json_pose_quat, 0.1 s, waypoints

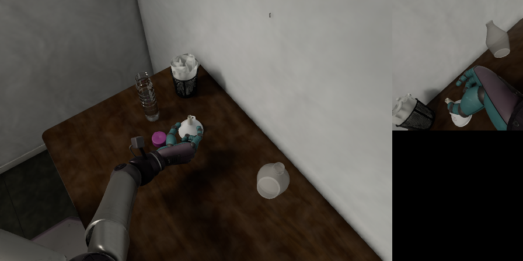R 623 34 103, 68 67 -29, 70 -72 0, 28, tips 15 17 125, 15 76 125, 6 43 74, -10 40 66, -21 39 60. Camera 408 -361 851, 26 43 -86, 83 -56 -3
{"arm": {"position": [0.623, 0.034, 0.103], "rotation": [0.223, -0.745, -0.304, -0.551], "gripper": 0.028, "thumb": [0.015, 0.017, 0.125], "index": [0.015, 0.076, 0.125], "middle": [0.006, 0.043, 0.074], "ring": [-0.010, 0.040, 0.066], "little": [-0.021, 0.039, 0.060]}}

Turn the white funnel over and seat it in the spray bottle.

{"arm": {"position": [0.614, 0.036, 0.090], "rotation": [0.227, -0.743, -0.309, -0.549], "thumb": [0.015, 0.015, 0.125], "index": [0.015, 0.077, 0.125], "middle": [0.007, 0.044, 0.074]}}
